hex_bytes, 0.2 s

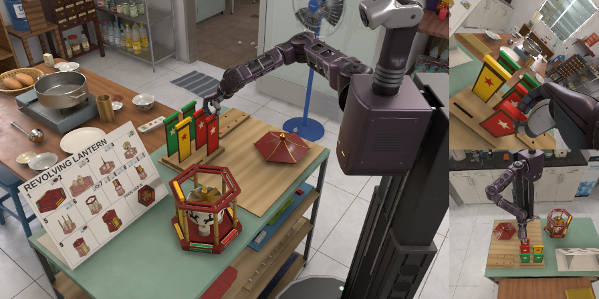R -50 840 1275, 0 100 0, -79 0 62, 18, tips 13 24 104, 20 55 105, 5 55 105, -8 34 55, -18 32 50. Base. Camera 1049, 0 62 78, 100 0 0

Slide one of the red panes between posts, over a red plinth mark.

80180D822800800800DD38018208008007E08008007E0800800800800800800800800800800
